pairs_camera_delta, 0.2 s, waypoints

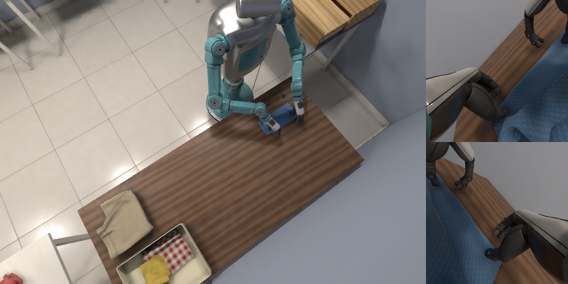R 406 -70 1554, 15 42 89, 73 56 -39, 36, tips 15 21 125, 21 72 126, 4 73 125. L 565 -165 1584, 6 48 88, -34 -82 47, 37, tips 15 -21 124, 21 -72 125, 4 -73 125. Base. Camera 1487, 0 -29 -96

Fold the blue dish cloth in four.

R: position x=+0 y=+1 z=+2 grip=+4 thumb thumb_x=+0 thumb_y=-4 thumb_z=+0 middle middle_x=+0 middle_y=+0 middle_z=+0 | L: position x=+0 y=+0 z=+3 rotation rx=+0.1 ry=+0.0 rz=+0.0 grip=+3 thumb thumb_x=+1 thumb_y=+4 thumb_z=+1 index index_x=+0 index_y=+0 index_z=+0 middle middle_x=+0 middle_y=+1 middle_z=+1 | base forward=-2 left=+0 turn_left=+0.0
